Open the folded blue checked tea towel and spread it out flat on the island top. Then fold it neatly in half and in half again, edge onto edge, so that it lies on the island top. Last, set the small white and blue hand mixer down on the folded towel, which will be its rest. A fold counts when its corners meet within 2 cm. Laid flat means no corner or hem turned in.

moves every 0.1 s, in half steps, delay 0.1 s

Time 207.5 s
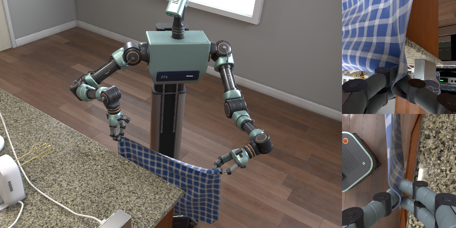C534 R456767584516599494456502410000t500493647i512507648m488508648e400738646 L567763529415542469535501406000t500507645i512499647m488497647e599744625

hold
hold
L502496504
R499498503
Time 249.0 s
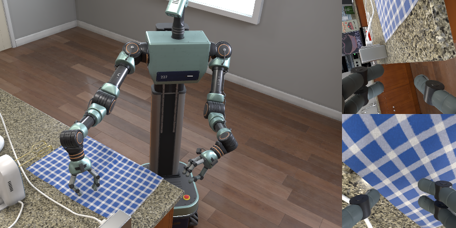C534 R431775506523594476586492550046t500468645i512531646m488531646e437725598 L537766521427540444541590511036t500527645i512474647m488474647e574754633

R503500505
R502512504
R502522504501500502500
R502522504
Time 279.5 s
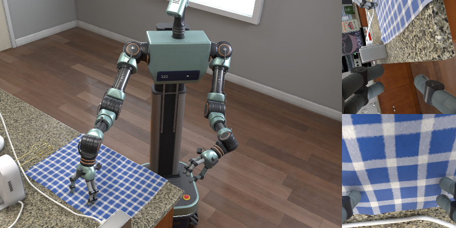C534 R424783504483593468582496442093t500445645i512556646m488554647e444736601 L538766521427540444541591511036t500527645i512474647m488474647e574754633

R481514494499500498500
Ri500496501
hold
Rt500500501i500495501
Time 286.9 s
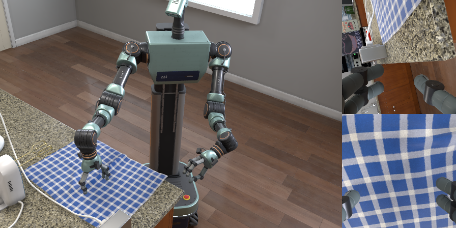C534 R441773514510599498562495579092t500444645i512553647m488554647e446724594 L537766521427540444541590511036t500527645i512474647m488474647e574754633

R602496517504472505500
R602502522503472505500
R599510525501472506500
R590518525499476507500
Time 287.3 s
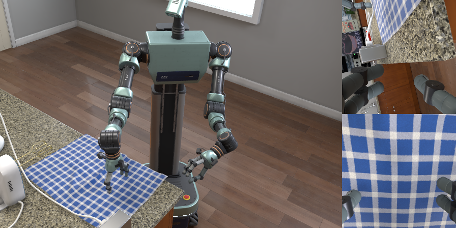C534 R463773517507600503544494590091t500445645i512553647m488554647e459729594 L537766521427540444541590511036t500527645i512474647m488474647e574754633

R581522525496478506500
R562522523497484504500
R542518517499490503500
R520508510
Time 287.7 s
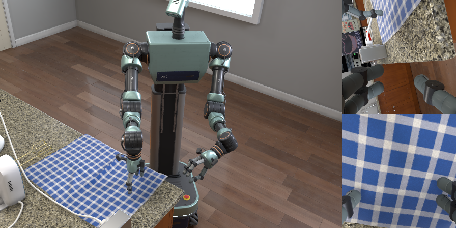C534 R480778522502600502529497596091t500445645i512553647m488554647e470736598 L537766521427540444541591511036t500527645i512474647m488474647e574754633

R506502504498498501500
R499498503
hold
hold
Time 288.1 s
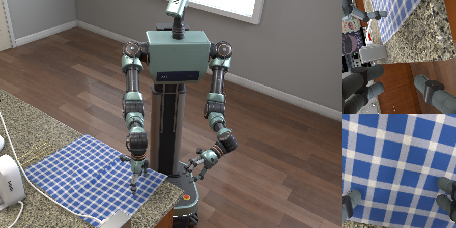C534 R483779523501600502527498596091t500445645i512553647m488554647e472738599 L537766521427540444541590511036t500527645i512474647m488474647e574754633

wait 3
R499498503
hold
hold
R502506499
R504514498
hold
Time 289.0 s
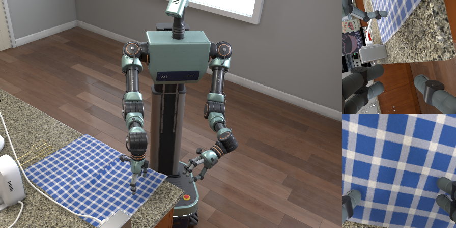C534 R483780522501600502527498596091t500445645i512553647m488554647e471737599 L537766521427540444541590511036t500527645i512474647m488474647e574754633

hold
hold
R501500502
R501506502
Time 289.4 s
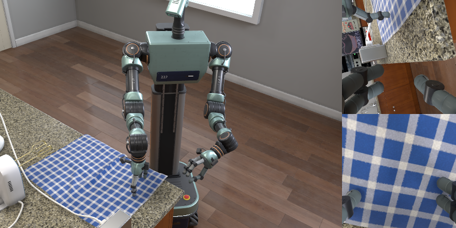C534 R483781522501600502527498596091t500445645i512553647m488554647e472737599 L537766521427540444541590511036t500527645i512474647m488474647e574754633

R499508503498500501500
R500510504
R502508504
R500498504
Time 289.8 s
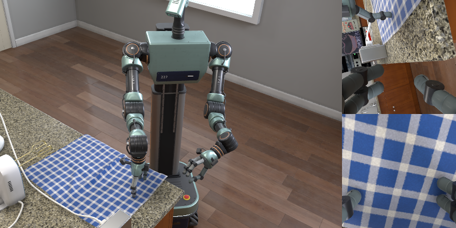C534 R483783522501600501527499596092t500445645i512554647m488554647e472738600 L537766521427540444541590511036t500527645i512474647m488474647e574754633

hold
R501498502
hold
hold
hold
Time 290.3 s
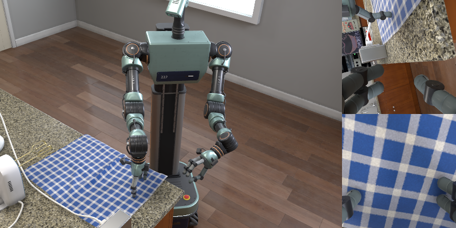C534 R483783522501600501527499596092t500445645i512554647m488554647e472738600 L537766521427540444541590511036t500527645i512474647m488474647e574754633

Ri500500499
R501502502
R501508502
R501510502
hold
R503510496501502502500i500500501
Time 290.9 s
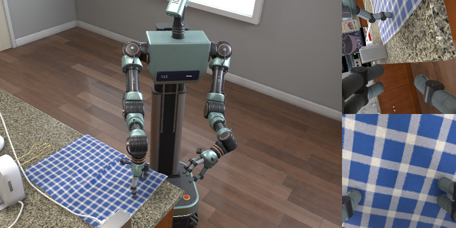C534 R483783522501600501527499596092t500445645i512554646m488555646e472738599 L537766522427540444541591511036t500527645i512474647m488474647e574754633

R508508489501504502500
R510508484500504500500
R511508481500506500500m500498500
R509508482i500497500m500497500
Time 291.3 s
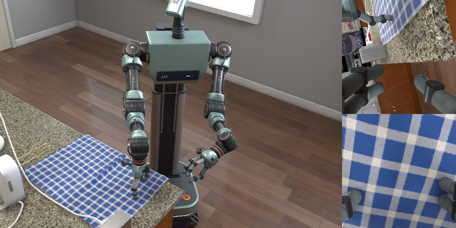C534 R484783520500600501529499596093t500445645i512556646m488556646e473734597 L537766521427540444541591511036t500527645i512474647m488474647e574754633

R510508484500504500500
R506508490500504500500t500499501
Ri500497501m500498501
hold
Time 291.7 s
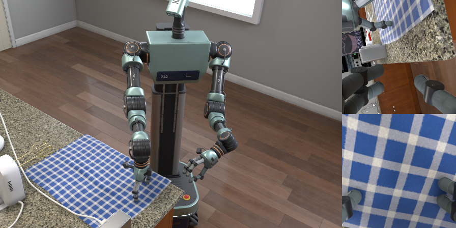C534 R486783516500600501532499595092t500445645i512555646m488554646e474727594 L537766521427540444541590511036t500527645i512474647m488474647e574754633

Rt500499500
hold
R499496503
R496484502
R489470501500504500500i500499500m500501500
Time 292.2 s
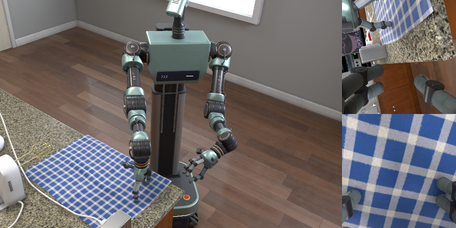C534 R486783515500600501532499595091t500444646i512553647m488553647e474727594 L537766521427540444541590511036t500527645i512474647m488474647e574754633

R475462494499512498500i500501500
R462464490498522496500t500501500
R452472483498528496500
R451482482498528496500
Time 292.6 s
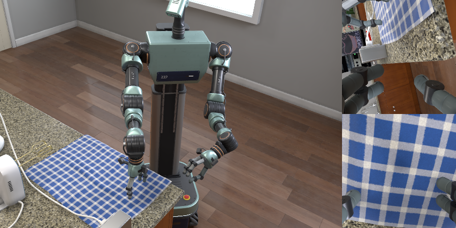C534 R480776513502600500543499590092t500445646i512553647m488554647e471725592 L537766521427540444541591511036t500527645i512474647m488474647e574754633

R458486483498526496500
R467488487498520496500
R482492495499512498500
hold
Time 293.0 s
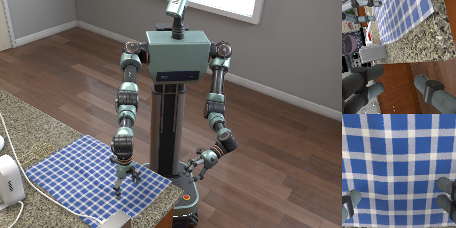C534 R471774508505600499558498582091t500445646i512553647m488554647e466717589 L537766521427540444541590511036t500527645i512474647m488474647e574754633

R501496506
hold
hold
hold
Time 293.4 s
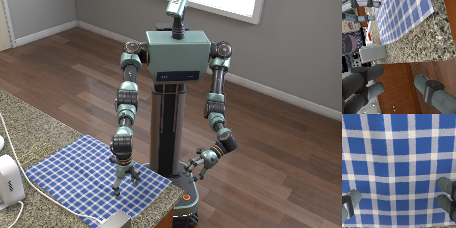C534 R471774508505600499558498581091t500445646i512553647m488554647e465717589 L537766521427540444541590511036t500527645i512474647m488474647e574754633

hold
hold
R502496508
hold
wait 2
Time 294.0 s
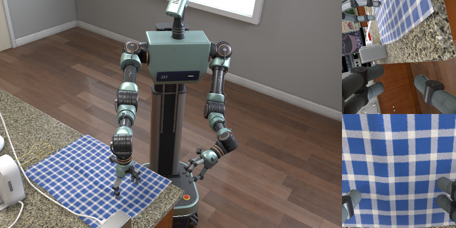C534 R471773509505600499558498581091t500445646i512553647m488554647e465717589 L537766521427540444541590511036t500527645i512474647m488474647e574754633

R496516506499500498500
R494532505498500496500
R492536506496500497500
R494526505
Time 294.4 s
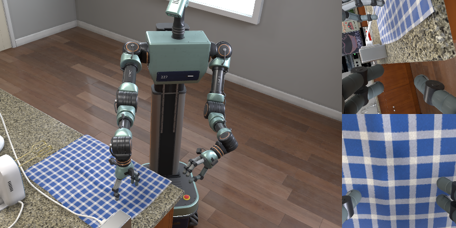C534 R471777509506600499558497581091t500445646i512553647m488554647e465719590 L537766521427540444541590511036t500527645i512474647m488474647e574754633

R496514506
R500502504499500498500
hold
R501496506
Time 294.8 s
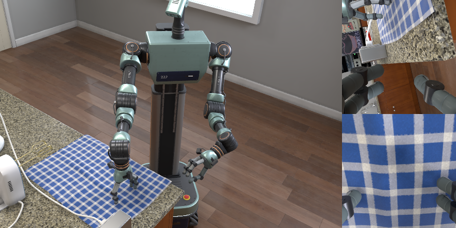C534 R470781509507600497558498581091t500445646i512553647m488554647e464721591 L537766521427540444541590511036t500527645i512474647m488474647e574754633

hold
hold
hold
R500500504
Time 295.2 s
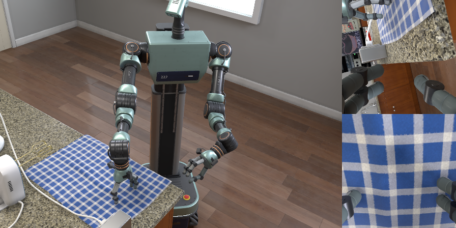C534 R470781509507600497558498581091t500445646i512553647m488554647e464721591 L537766521427540444541590511036t500527645i512474647m488474647e574754633

R500506504
R501508506501500502500
R503508505
R503508505
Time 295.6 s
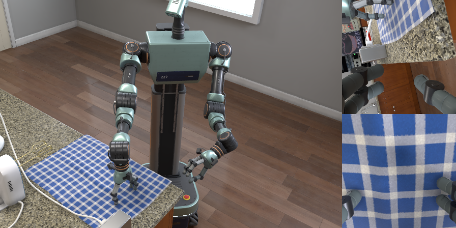C534 R469783509507600498558498581091t500445646i512553647m488554647e464720590 L537766521427540444541590511036t500527645i512474647m488474647e574754633

R501496506
Ri500501500
hold
hold
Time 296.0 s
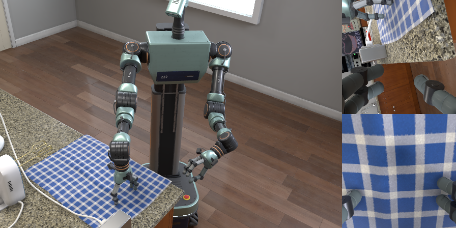C534 R469783509507600498558498581091t500445646i512554647m488554647e464720590 L537766521427540444541590511036t500527645i512474647m488474647e574754633

hold
Rt500499500
R501498506
R503502505
R501506506
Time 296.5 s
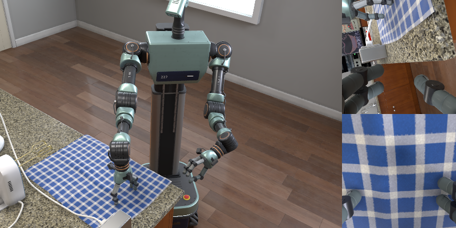C534 R469783509507600498558498581092t500445646i512554647m488554647e464720590 L537766521427540444541590511036t500527645i512474647m488474647e574754633

R501508506i500499500
R501508506
hold
hold
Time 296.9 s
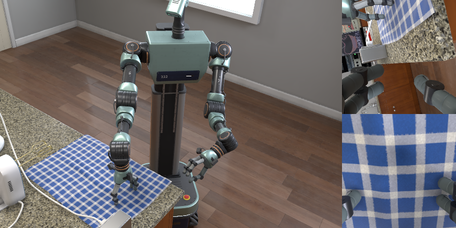C534 R470783509507600497558498581092t500445646i512554647m488554647e464719590 L537766522427540444541591511036t500527645i512474647m488474647e574754633

Rt500505500i500495500m500496500
hold
Ri500494500m500496500
Rt500504500i500494500m500496499
Ri500494501m500496500
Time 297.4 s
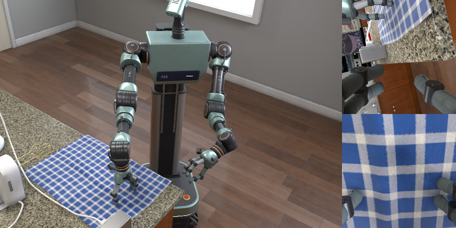C534 R469783508506600497558499581087t500447645i512552646m488549647e464719590 L537766521427540444541591511036t500527645i512474647m488474647e574754633

R502506508t500502500i500493501m500495500
Rt500499500m500495500
Rm500495500
Rm500495500
Ri500494500m500495500
Rm500495500
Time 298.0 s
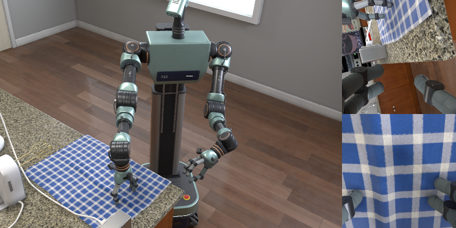C534 R470783509507600498558498581082t500446645i512550646m488542647e464719590 L537766521427540444541591511036t500527645i512474647m488474647e574754633

Ri500494500m500495500
Ri500494501m500495500
R500508504i500494501m500495500
Ri500494501m500495500
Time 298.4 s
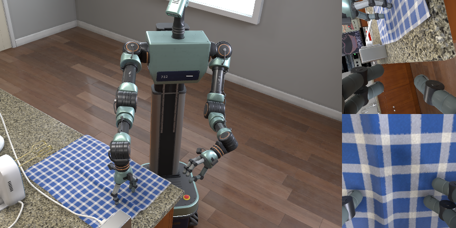C534 R470783509507600498558498581078t500447645i512547646m488537647e464719590 L537766521427540444541591511036t500527645i512474647m488474647e574754633

R498508505m500495500
R498506505m500495500
Rm500495500
R498508505i500499500m500495500
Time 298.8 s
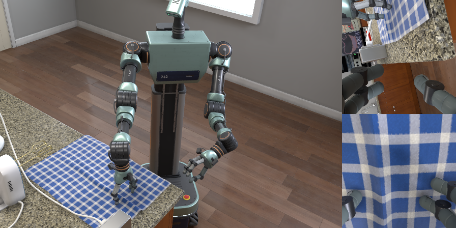C534 R470783509507600498558498581075t500446645i512545646m488532647e464718590 L537766521427540444541591511036t500527645i512474647m488474647e574754633

Rm500495500
Rm500495500
Rm500495500
Rm500495500
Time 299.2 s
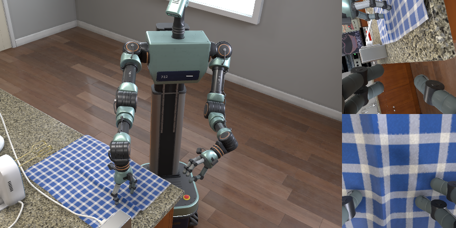C534 R470783509507600498558498581073t500446645i512545646m488527647e464719590 L537766521427540444541591511036t500527645i512474647m488474647e574754633

Rm500495500
R498506505m500494500
hold
Rm500494500
Rm500494500
R498508505m500494500
Rt500506500i500499500m500498499
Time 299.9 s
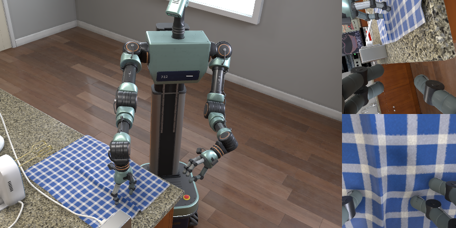C534 R470783509507600498558498581069t500446645i512543646m488521647e464719590 L537766521427540444541591511036t500527645i512474647m488474647e574754633

Rt500511500i500495500m500495498
R500506504t500515500i500492500m500492497
Rt500514500i500490500m500491497
Rt500512500i500490500m500492498
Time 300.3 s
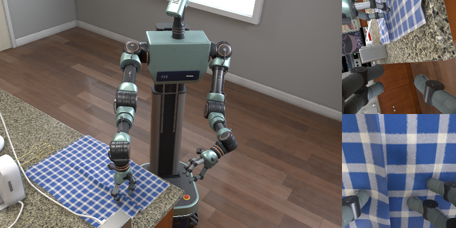C534 R470783509507600498558498581054t500456645i512540646m488515645e464719590 L537766521427540444541591511036t500527645i512474647m488474647e574754633

Rt500511499i500490500m500492499
Rt500510499i500491500m500493500
Rt500509499i500491500m500493500
Rt500508499i500491499m500493499
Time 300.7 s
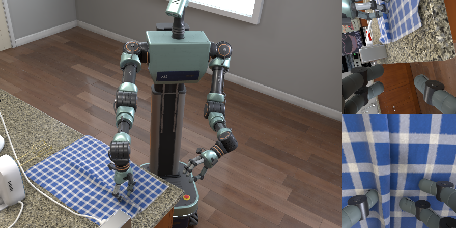C534 R470783509507600498558498581033t500468644i512530645m488506644e464719590 L537766521427540444541591511036t500527645i512474647m488474647e574754633

R498506505t500507499i500491499m500493499
Rt500507499i500492499m500494499
Rt500506499i500494500m500495500
Rt500506499i500495500m500495500
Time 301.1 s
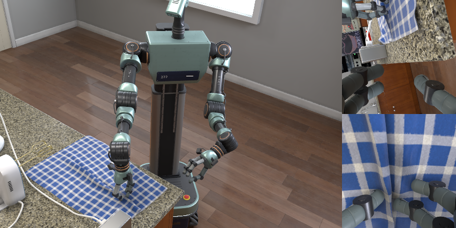C534 R470783509506600497558498581019t500474644i512522644m488500643e464719590 L537766521427540444541590511036t500527645i512474647m488474647e574754633

Rt500506499i500496500m500494499
Rt500506499i500496500m500495499
Rt500505499i500496500m500496499
Rt500504500i500496500
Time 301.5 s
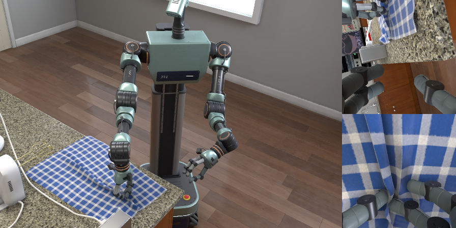C534 R470783509507600498558498581009t500480643i512517644m488494643e464719590 L537766521427540444541591511036t500527645i512474647m488474647e574754633

R501504506t500504499i500496500
Rt500505499
hold
Ri500498500
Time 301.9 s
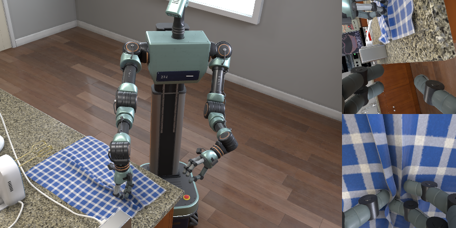C534 R470783509506600497558498581006t500481643i512513644m488494644e464719590 L537766521427540444541590511036t500527645i512474647m488474647e574754633

R501506506
hold
hold
R500498504500500500500t500504499i500499500m500497499
